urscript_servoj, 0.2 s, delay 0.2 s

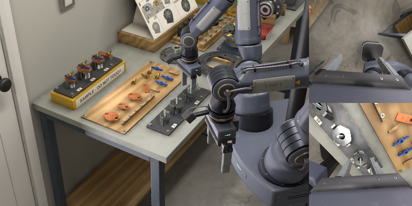R joints 20 0 -20 133 -26 37 -35, 234 -385 75, 0 0 -100, 25 -97 0, 56. L joints 1 -5 5 99 -20 87 6, 342 285 309, 0 0 -100, 0 -100 0, 110. Torso joints 520. Base. Camera 718 1267 1210, -17 -80 -58, -98 21 -1
servoj([0.3504, -0.0066, -0.3559, 2.3208, -0.4591, 0.6438, -0.6157]) # right
rq_move(124) # right
servoj([0.0172, -0.0847, 0.0957, 1.7332, -0.3408, 1.5254, 0.0996]) # left
rq_move(0) # left
set_torso([0.520])
set_base([0.000, 0.000, 0.0000])

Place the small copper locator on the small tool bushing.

servoj([0.2719, 0.0173, -0.2798, 2.1651, -0.4132, 0.8119, -0.6476]) # right
set_base([0.000, 0.000, 0.0002])
